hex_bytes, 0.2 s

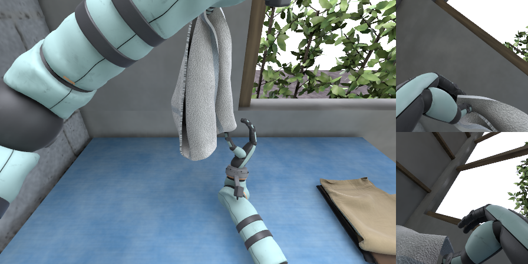R 106 279 446, -47 -84 29, 84 -31 45, 49, tips 13 9 105, 18 70 105, 3 70 105. L 16 1 413, -6 67 74, 5 75 -66, 0, tips 15 -37 103, 18 -48 105, 6 -48 104. Base. Head 0 26. Camera 1387, 0 55 84, 100 0 0

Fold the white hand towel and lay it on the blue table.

7F780783881E7EF7A565B800800800800800800800800800800800800800800800FFF800800800800800800800800800800800800800800
